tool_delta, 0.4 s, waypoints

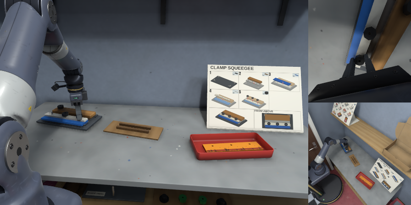R -340 407 822, 0 100 0, -33 0 94, 29. Base. Camera 458, 0 38 92, 100 -1 0

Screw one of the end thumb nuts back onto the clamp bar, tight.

R500500500500500585492 B500500500
